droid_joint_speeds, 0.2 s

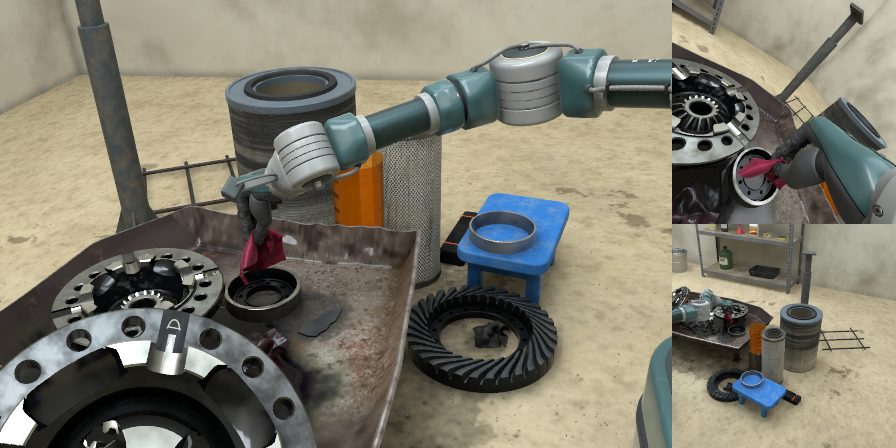R joints 83 26 -93 61 -143 71 -95, 766 -212 319, 17 -14 -98, 77 -60 22, 0, tips 16 36 124, 25 47 125, 6 46 124, -10 43 56, -22 42 50. Torso joints 81. Camera 380 626 825, 25 -84 -48, -96 -26 -6

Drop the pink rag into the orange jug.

[0.05, 0.19, 0.01, 0.19, 0.03, 0.03, -0.04, 1.00, 0.000, 0.000, 0.000, 0.000, 0.000, 0.000, 0.000, 0.000, 0.000, 0.000, 0.000, 0.000, 0.000, 0.000, 0.000, 0.000]
